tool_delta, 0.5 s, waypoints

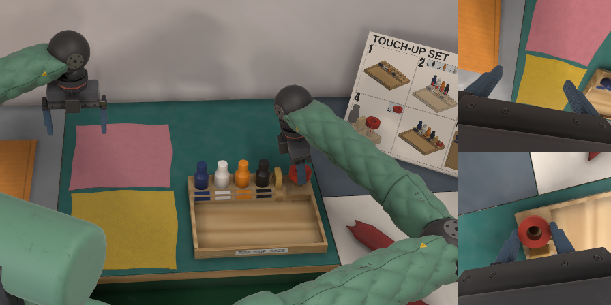R 229 1236 1381, 17 98 2, 10 0 -99, 53. L -296 1109 1360, 0 100 0, 99 0 11, 110. Base. Camera 2127, 3 65 76, 100 -5 0

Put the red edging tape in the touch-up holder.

R495499529500500500490 L500500501500500500500 B500500500
